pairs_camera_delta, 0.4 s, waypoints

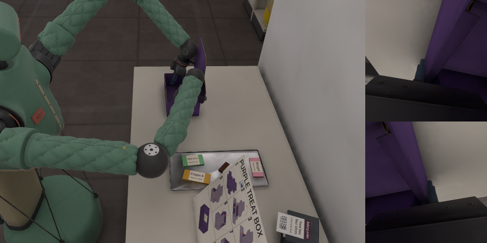R -33 -50 1560, -41 67 62, 10 70 -70, 9. L -55 -212 1722, -41 67 62, 10 71 -70, 9. Base. Camera 1103, 5 -71 -71

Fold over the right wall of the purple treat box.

R: position x=-1 y=-1 z=+1 rotation rx=+0.1 ry=-0.6 rz=-0.3 grip=-4 | L: position x=+0 y=+1 z=-1 rotation rx=+0.0 ry=-0.2 rz=-0.1 grip=-3 | base forward=+0 left=+0 turn_left=+0.0
